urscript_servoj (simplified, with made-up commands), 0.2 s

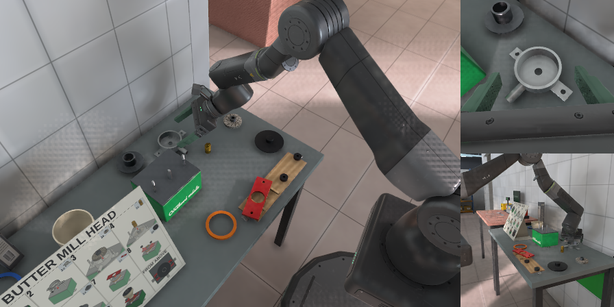R joints 17 72 57 71 44 71, 764 -87 56, 60 50 -63, 64 -77 0, 96. Torso joints 412. Base. Camera 284 481 868, 29 -55 -78, -87 -50 3
servoj([0.3004, 1.2513, 0.9992, 1.2424, 0.7632, 1.2379])
rq_move(32)
set_torso([0.412])
set_base([0.000, 0.000, 0.0000])

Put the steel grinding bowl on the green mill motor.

servoj([0.2890, 1.2780, 0.9694, 1.2429, 0.7554, 1.2467])
set_base([0.000, 0.000, 0.0001])
